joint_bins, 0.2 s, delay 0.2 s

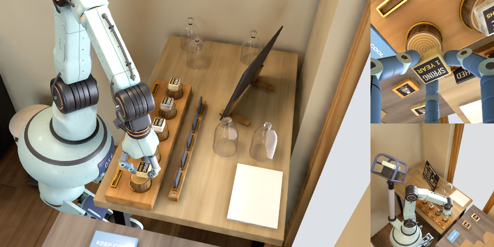R joints 41 -7 122 10 57 -76, 254 -210 107, 1 1 -100, 87 49 1, 35, tips 0 -26 146, 21 12 145, -23 13 146. Torso joints 149. Base. Camera 524 -864 1013, -16 67 -72, 97 23 0

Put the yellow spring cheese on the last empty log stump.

128 128 128 128 128 126 37 128 127 128 130 128 129 126 129 129 128 128 128 128
